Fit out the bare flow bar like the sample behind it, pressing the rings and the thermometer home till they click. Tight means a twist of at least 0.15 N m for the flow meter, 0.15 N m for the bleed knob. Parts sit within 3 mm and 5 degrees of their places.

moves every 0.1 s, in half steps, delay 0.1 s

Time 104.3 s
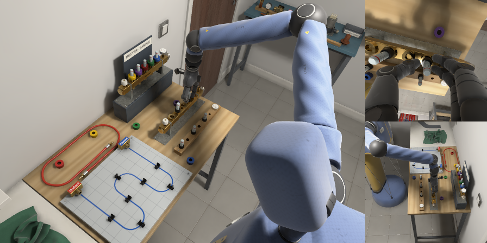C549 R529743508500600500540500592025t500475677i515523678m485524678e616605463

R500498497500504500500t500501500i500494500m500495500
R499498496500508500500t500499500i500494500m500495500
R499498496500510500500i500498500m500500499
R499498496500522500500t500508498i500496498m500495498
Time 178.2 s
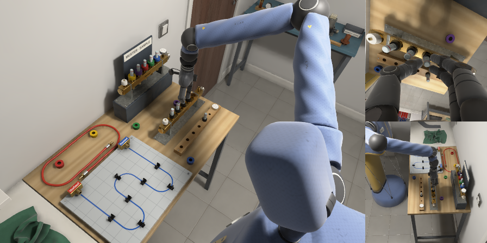C549 R522734498500600500528500596016t500480677i515519678m485519678e613597460

R500498497i500494500e503518508
R500498497500504500500t500506500i500494500m500495500e499512506
R500496497502504499500t500500499i500494500m500495500
R499498498502508499500i500494500m500495500
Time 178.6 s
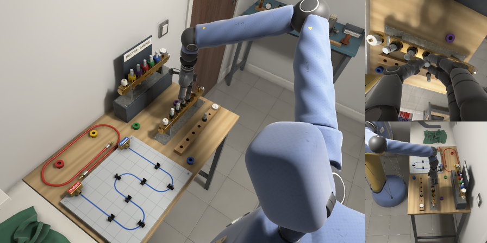C549 R522734497500600500531500595005t500485678i515512678m485513678e614599461

R499498498500514500500t500503499i500498500m500499500
R498498497500522500500t500509498i500496498m500497498
R498496497500544500500t500513496i500494497m500494497
R497496500500568500500t500512495i500493496m500492496
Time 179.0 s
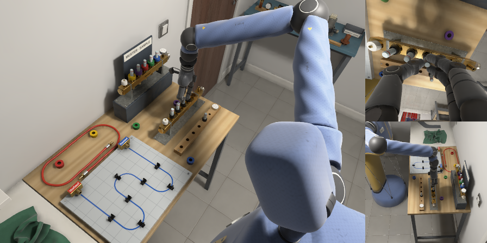C549 R522734497500600500544500590002t500486677i515509678m485512678e614600461

R497496500503586500500t500512495i500492496m500491496
R498496501503596500500t500514494i500491496m500489496e505526511
R498496501500600500500t500514494m500490496
R498496501500600500500i500493497
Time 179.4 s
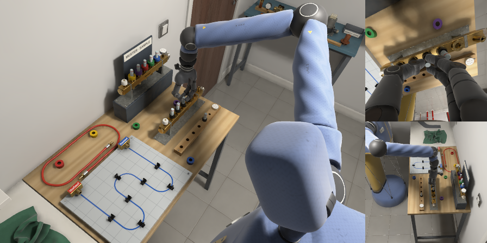C549 R522734498500600500590500544000t500487677i515507677m485512678e616605463

R498496501502600499500e504528509
R500496503503600500500
R501496502501598502500e507524507
R501496502500598500500
